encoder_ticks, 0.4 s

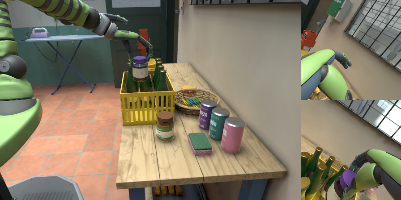R joints -27 36 19 95 88 -46 -90, 669 111 269, 33 3 -94, 94 11 33, 62, tips 16 3 146, 23 80 144, 6 79 144. L joints -1 -14 -2 137 32 -30 23, 581 324 397, 85 -38 -35, -46 -88 -15, 118, tips 15 27 141, 23 -110 144, 6 -110 144. Torso joints 400. Camera 668 -722 485, 5 90 -44, 100 -7 -2
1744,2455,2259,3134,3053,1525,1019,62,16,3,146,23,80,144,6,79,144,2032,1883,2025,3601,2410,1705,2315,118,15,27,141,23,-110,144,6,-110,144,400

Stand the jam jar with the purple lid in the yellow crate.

1717,2484,2266,3106,3056,1505,1021,46,16,26,148,21,61,140,6,71,142,2032,1883,2024,3602,2408,1705,2316,118,15,27,141,23,-110,144,6,-110,144,400
